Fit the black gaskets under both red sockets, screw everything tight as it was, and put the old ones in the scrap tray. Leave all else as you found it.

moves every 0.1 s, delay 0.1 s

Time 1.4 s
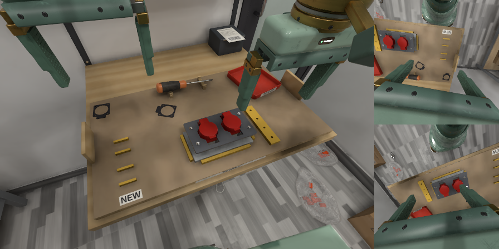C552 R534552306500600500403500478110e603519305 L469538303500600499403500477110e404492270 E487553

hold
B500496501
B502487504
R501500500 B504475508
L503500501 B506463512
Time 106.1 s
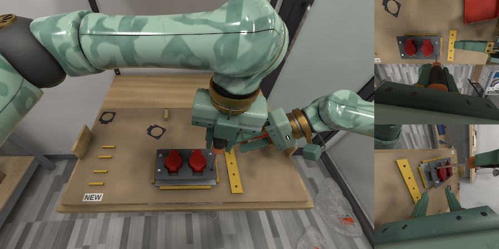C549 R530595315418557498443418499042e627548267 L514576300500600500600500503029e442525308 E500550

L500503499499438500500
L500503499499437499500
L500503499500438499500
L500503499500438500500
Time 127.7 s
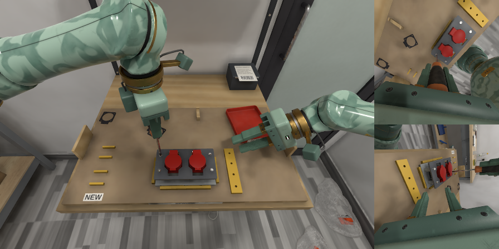C549 R530595315418557499443418499042e627548268 L479576312500600500548500412029e409540304 E500550

L500504499500440500500
L500504500499438500500e497481498
L500504500499438500500e498482498
L500504499500438500500
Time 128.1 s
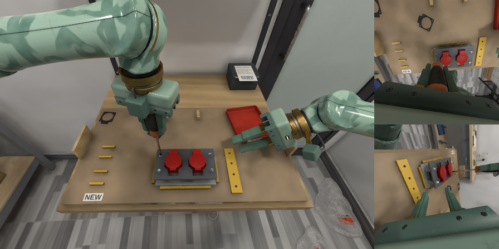C549 R530595315418557498443418499042e627548268 L479576312500600499598500481029e408530303 E500550

L500503499500439500500
L499503499500438500500
L500504499499438499500
L500504499500438500500
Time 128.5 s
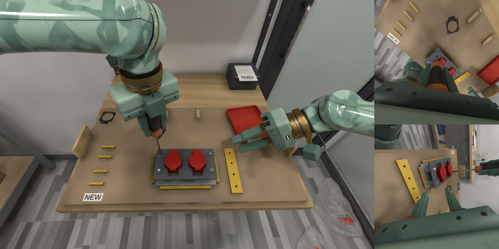C549 R530595315418557498443418499042e627548267 L479576312501600500577500564029e407520301 E500550

L500504499500438500500
L500504499499438499500
L500504500499438499500
L500504499500439499500
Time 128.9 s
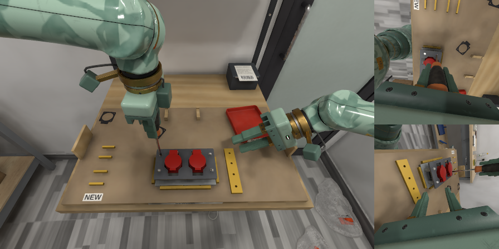C549 R530595315418557498443418499042e627548268 L479576312501600501498499600029e408510298 E500550

L500504499500439499500
L500504499500438499500
L500504500499438499500
L500504500499438499500
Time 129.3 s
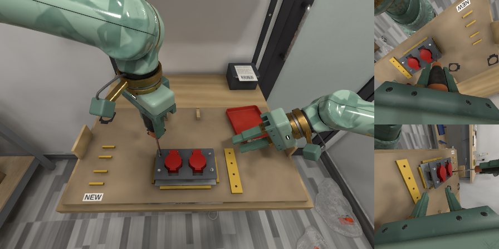C549 R530595315418557498443418499042e627548268 L479576312500600501415500552029e412497294 E500550

L500504499500438500500
L500504499500438500500e515480491
L499504499500442499500e508490495
L499504500500463499500e502499500
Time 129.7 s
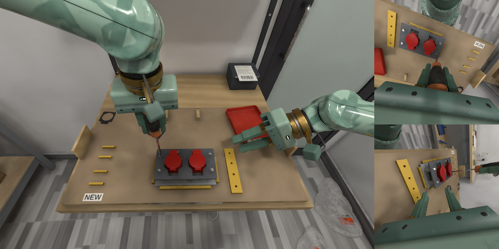C549 R530595315418557498443418499042e627548268 L479576312500600501403500477029e417490290 E500550

hold
L500504500500497500500
hold
hold
